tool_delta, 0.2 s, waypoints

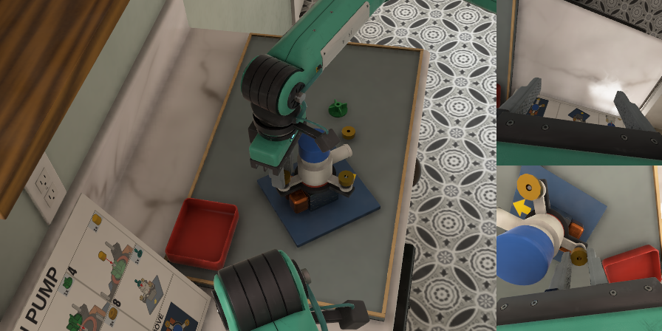R -32 863 659, 0 100 0, -45 0 -90, 23. L -46 770 287, 0 100 0, -11 0 -99, 110. Base. Camera 980, -8 78 62, 99 10 0

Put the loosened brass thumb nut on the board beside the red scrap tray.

R501500499500500443477 L500500500 B500500500
